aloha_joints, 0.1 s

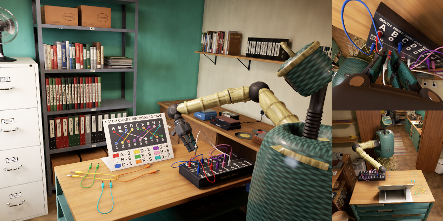R joints 116 40 50 88 -43 -102 -143, 689 -280 977, -65 2 -76, -3 -100 -1, 13. Torso joints 599. Camera -149 907 1575, 64 -72 -26, -74 -67 5
[2.024, 0.692, 0.871, 1.532, -0.751, -1.781, -2.502, 0.11, 0.599]

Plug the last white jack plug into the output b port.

[1.986, 0.679, 0.884, 1.498, -0.770, -1.776, -2.515, 0.00, 0.599]
